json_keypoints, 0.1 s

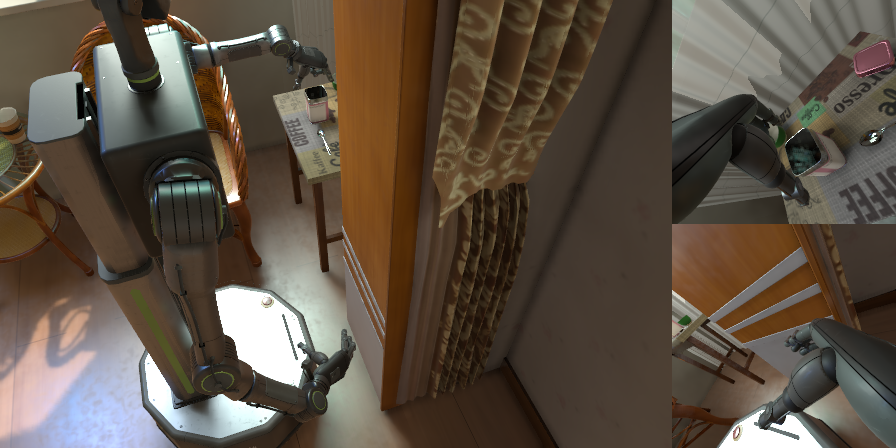R 302 -164 467, -7 92 -39, 99 2 -13, 114, tips 18 -13 147, 25 124 148, 5 124 149, -15 125 145, -34 123 122. L 547 675 758, 1 25 -97, -100 1 0, 81, tips 18 13 147, 18 -120 149, 7 -52 93, -11 -48 79, -25 -47 71. Camera 140 -957 1950, 17 62 -76, 95 -31 -4
{"right": {"points": [309.7, -273.8, 513.9, 235.2, -164.8, 475.6, 368.2, -162.3, 458.5], "thumb": [18.0, -12.6, 147.0], "index": [25.1, 124.2, 148.4], "middle": [4.6, 124.5, 149.2], "ring": [-15.0, 125.3, 144.8], "little": [-33.8, 123.4, 122.2]}, "left": {"points": [546.5, 644.3, 873.6, 496.5, 675.1, 757.4, 597.7, 674.2, 757.7], "thumb": [17.8, 12.8, 146.9], "index": [18.2, -120.5, 148.9], "middle": [7.5, -51.7, 92.7], "ring": [-11.5, -47.7, 78.6], "little": [-25.0, -46.6, 71.0]}}

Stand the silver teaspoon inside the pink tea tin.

{"right": {"points": [309.8, -274.1, 513.7, 235.2, -165.1, 475.5, 368.3, -162.6, 458.5], "thumb": [18.0, -12.8, 147.2], "index": [25.0, 124.1, 148.4], "middle": [4.6, 123.9, 149.2], "ring": [-14.9, 125.4, 144.8], "little": [-33.8, 123.5, 122.2]}, "left": {"points": [547.4, 641.0, 874.0, 499.4, 671.8, 757.8, 596.7, 670.9, 758.1], "thumb": [17.8, 9.8, 147.9], "index": [18.2, -117.5, 148.9], "middle": [6.9, -51.6, 88.1], "ring": [-11.5, -47.8, 77.9], "little": [-24.7, -46.6, 71.2]}}
